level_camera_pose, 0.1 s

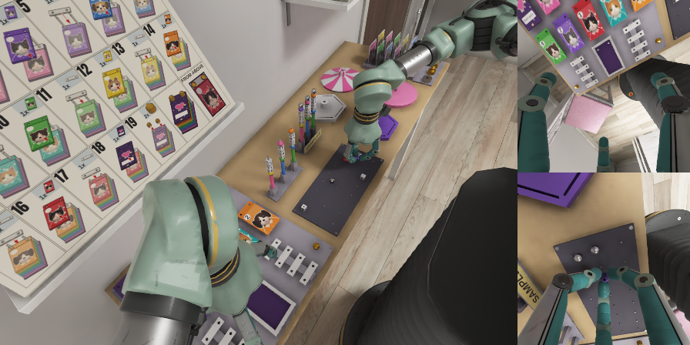R 201 657 542, -1 100 0, 13 0 -99, 11, tips 0 -13 146, 12 7 146, -12 7 146. L -90 442 110, 0 100 0, 60 0 80, 142, tips 0 82 147, 71 -41 147, -71 -41 147. Camera 699, -11 79 61, 99 14 0
R550664385499600500513500401011t500500500i500500500m500500500 L478611278500600500560500580142t500500500i500500500m500500500

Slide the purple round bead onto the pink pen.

R541651383499600499511499401000t500504498i495497497m505497497 L477611278
